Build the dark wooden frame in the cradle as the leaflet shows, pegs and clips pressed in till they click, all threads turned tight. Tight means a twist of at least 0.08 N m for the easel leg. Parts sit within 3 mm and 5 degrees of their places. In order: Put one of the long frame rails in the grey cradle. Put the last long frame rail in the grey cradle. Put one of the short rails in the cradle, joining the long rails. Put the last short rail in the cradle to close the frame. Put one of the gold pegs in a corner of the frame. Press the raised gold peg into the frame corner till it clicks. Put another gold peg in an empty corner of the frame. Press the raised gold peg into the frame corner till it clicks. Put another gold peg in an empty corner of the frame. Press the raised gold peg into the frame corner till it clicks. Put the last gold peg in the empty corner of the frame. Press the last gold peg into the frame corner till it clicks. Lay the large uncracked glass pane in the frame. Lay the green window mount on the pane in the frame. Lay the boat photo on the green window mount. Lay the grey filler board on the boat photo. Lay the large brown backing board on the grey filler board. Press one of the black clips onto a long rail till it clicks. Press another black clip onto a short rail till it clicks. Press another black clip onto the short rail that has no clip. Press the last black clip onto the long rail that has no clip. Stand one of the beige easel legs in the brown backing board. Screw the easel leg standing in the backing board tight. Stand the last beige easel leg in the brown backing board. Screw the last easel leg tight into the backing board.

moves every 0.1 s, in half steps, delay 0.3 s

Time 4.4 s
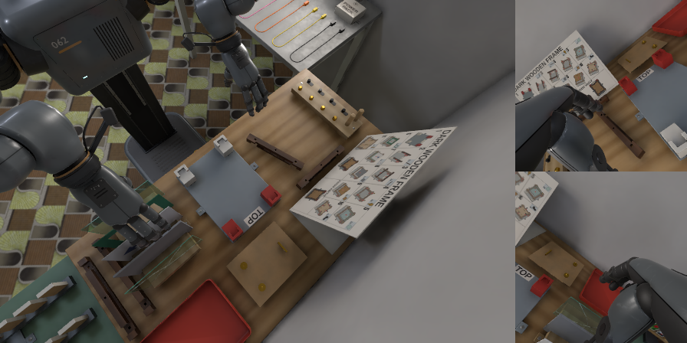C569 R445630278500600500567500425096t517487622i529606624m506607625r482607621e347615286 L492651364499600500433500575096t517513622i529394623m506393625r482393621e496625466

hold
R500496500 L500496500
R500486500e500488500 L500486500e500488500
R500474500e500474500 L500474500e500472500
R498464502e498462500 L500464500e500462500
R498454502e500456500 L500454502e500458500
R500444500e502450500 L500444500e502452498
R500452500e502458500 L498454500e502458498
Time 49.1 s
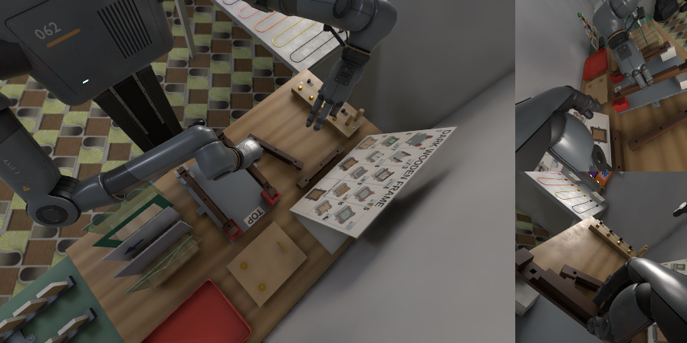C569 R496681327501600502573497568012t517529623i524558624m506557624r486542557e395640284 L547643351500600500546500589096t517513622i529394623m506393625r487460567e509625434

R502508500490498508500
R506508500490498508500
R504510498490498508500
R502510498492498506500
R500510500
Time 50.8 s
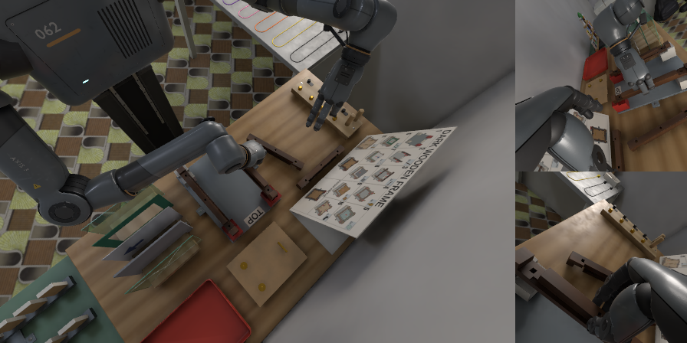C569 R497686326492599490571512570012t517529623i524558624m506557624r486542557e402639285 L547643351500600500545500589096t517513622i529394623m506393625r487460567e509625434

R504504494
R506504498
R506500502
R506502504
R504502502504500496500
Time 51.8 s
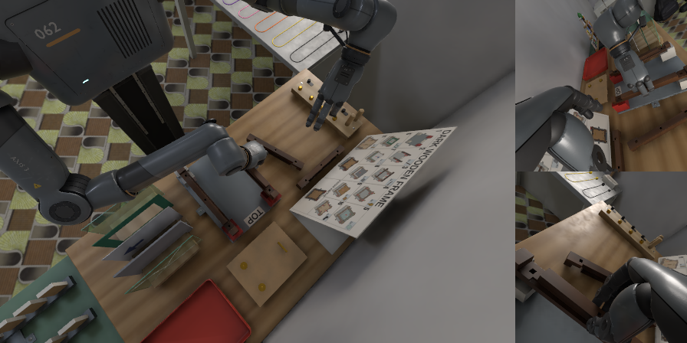C569 R498687326495600493571509570012t518528623i524557624m506557624r486542557e401639285 L547643351500600500546500589096t517513622i529394623m506393625r487460567e509625434

hold
R500500500
R500502500
R500504500
R500504500
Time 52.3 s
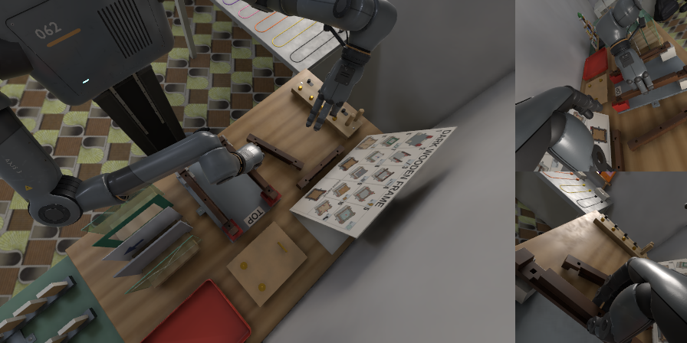C569 R497687325502600500571499570012t517529623i524558625m506557624r486542557e396640285 L547643351500600500545500589096t517513622i529394623m506393625r487460567e509625434

R498504500
hold
hold
R500504500t501518494i499490496m500492496
Rt500506499i500496499m500497499
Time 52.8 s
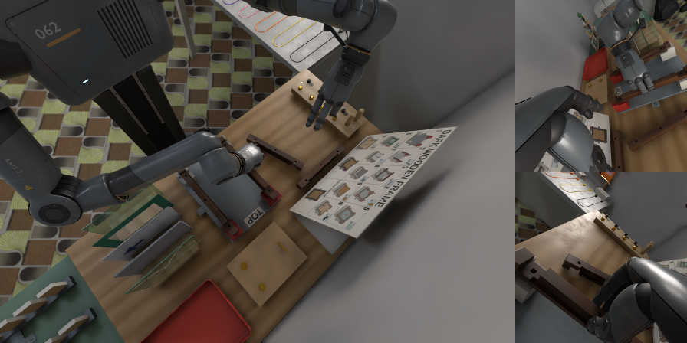C569 R497688325502600500571499570013t517528623i524557624m506557624r486542557e396640285 L547643351500600500545500589096t517513622i529394623m506393625r487460567e509625434

Rt500499500i500501500m500501500
R498502498500500500500t500499500i500502500m500502500
R498494498t500499500i500502500m500502500
R500484500t500498500i500502500m500502500
R500472500t500495500i501507500m500507500r500499502
R500468500t500492500i501512500m500512500r500499505
R500478500t500495500r500499505
Rt500499500r500499506
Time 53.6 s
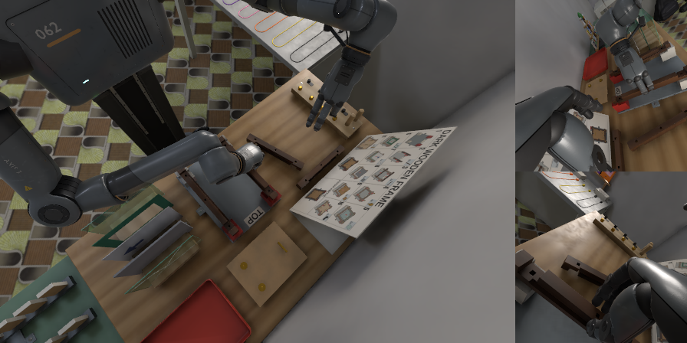C569 R497686325502600500571499570019t517526624i525561625m506560624r486542557e396640284 L547643351500600500545500589096t517513622i529394623m506393625r487460567e509625434

Ri500502500r500499505
Rr500499504
R498498498t500503500i500498500m500499500r500500503 Lt500497501i500502501m500503500
R490484488500502500500t500506500i500497500m500498500r500500501 L496496500t500492502i499508501m500508500
R478468474500504500500t500502500i500498500r500500501 L492496498t500488502i499511501m500512500
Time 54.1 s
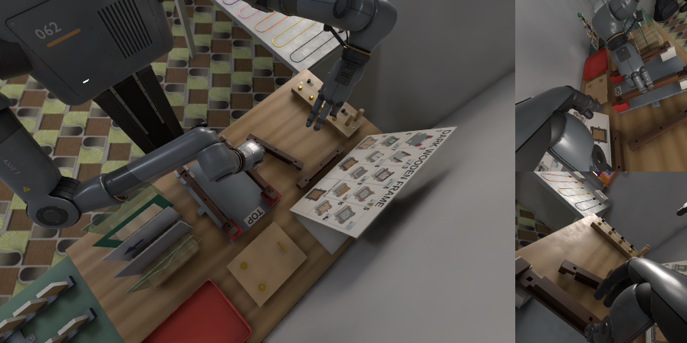C569 R497682325502600500571499570035t517521624i526572625m506572624r487540565e396639283 L547643351500600500546500589096t517513622i529394623m506393625r487460567e509625434

R460458452502506500500t500506499i500497499m500497499r500500499 L482514496500502500500t500490501i499512500m500512500
R446454432502510500500t500499500i500501500m500500501r500500501 L474536494t500489500i499511500m500512500
R438454422500512502500t500498500i500501500m500501500r500500501 L468548494500502500500t500490500i499512500m500512500
R438454422500512502500r500500501 L466554494500502500500t500490500i499511500m500512500
R438454422500510502500 L466556494500502500500t500496500i500505500m500505500
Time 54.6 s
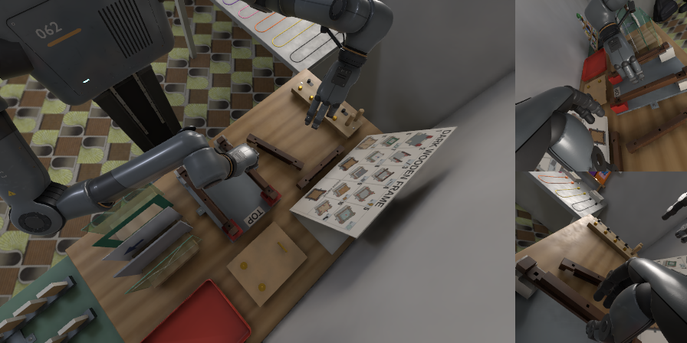C569 R491675317503600500574498568026t517526623i526569624m506569624r487540566e390638280 L545645350500600500546500589078t517501624i528407625m506406625r487460567e508625435

R438454422500510502500 L468558494500502500500t500497500i500503500m500504500
R438454422500512502500 L468556494500504500500t500498500
R438454420500512502500e434466488 L466556494t500497500
R438454422500510502500e438466494 L464556494500502500500t500497500
R438454422502510502500 L466556494500502500500t500498500i500502500m500502500
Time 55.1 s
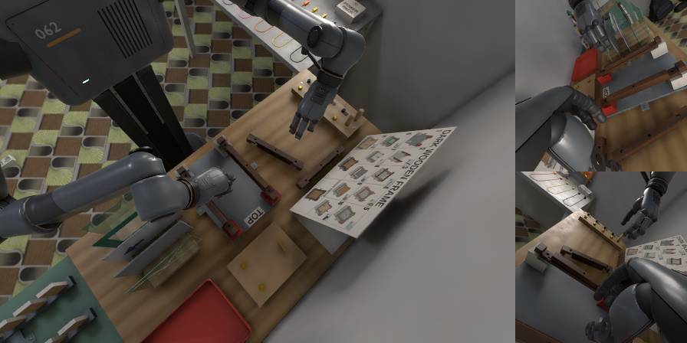C569 R474662296502600500581499559031t517523623i526570625m506570624r487540567e371631272 L536660349500600500548500588056t517491624i527419625m506418625r487460567e501630437

R440454422502512502500 L468556494500502498500t500492499i500505499m500505499r500500498
R438454420500512502500 L468558494502504498500t500499500i500501500m500501500r500500499
R438454420500510502500 L470552494i500498500m500498500
R438454422500512502500 L474548496500502500500r500500501
R438456422500512502500 L482542498
